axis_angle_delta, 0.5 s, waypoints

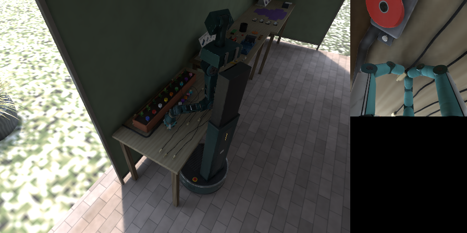R 216 253 824, -3 9 -100, -95 -33 0, 9, tips 0 -19 136, 6 4 134, -11 6 134. Base. Camera -680 911 2154, 53 -43 -73, -63 -77 -1

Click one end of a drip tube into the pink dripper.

position: 0.0 0.0 3.6; gripper: 0.0; thumb: 0.0 1.5 -0.9; index: -1.4 -0.8 -1.3; middle: 1.4 -0.7 -1.1
base: 0.0 0.0 0.0
